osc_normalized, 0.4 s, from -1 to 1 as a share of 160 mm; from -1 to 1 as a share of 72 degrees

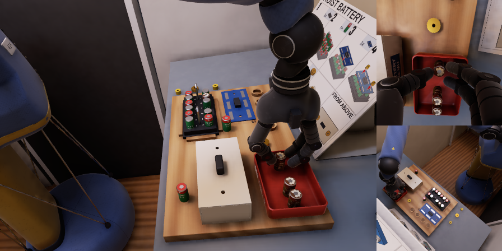R 601 -775 78, 0 0 -100, 87 -49 0, 20, tips 0 -22 176, 15 21 178, -15 19 177. Base. Camera 287 -1038 515, 30 71 -64, 86 -50 -15

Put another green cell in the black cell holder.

[0.000, 0.029, 0.130, -0.001, 0.001, 0.007, 0.71, 0.000, -0.012, 0.001, 0.000, 0.006, 0.001, 0.000, 0.000, 0.000, 0.000, 0.000, 0.000]
